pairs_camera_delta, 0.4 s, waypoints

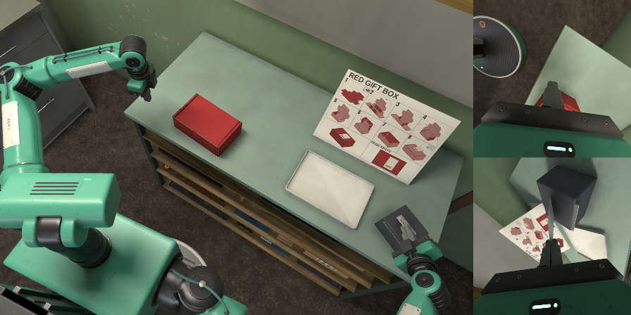R 503 214 950, 17 -51 84, -61 61 50, 0. L -308 -208 1109, -6 46 88, 23 -85 46, 0. Base. Camera 1060, 5 -46 -88

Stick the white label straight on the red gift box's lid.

R: position x=-57 y=-43 z=-21 rotation rx=+0.0 ry=-1.4 rz=-2.4 grip=+1 | L: position x=+0 y=+0 z=+0 | base forward=+0 left=+0 turn_left=+0.0
